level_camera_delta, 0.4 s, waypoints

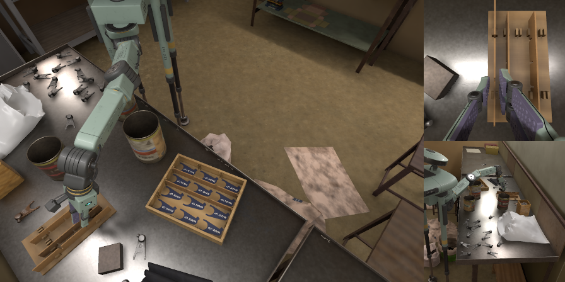R -403 755 232, -27 91 -30, -74 0 67, 15. Base. Camera 840, -1 82 57, 100 1 0

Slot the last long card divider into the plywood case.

R500542501501500501500 B500500500
